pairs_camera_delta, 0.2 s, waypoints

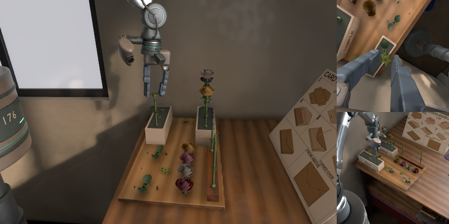R -66 -65 829, -8 92 38, -98 -1 -19, 33. Base. Camera 1302, -4 -91 -41

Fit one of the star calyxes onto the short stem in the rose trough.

position x=+0 y=+12 z=+6 rotation rx=+0.5 ry=-0.1 rz=+0.1 grip=-4 | base forward=+0 left=+0 turn_left=+0.0
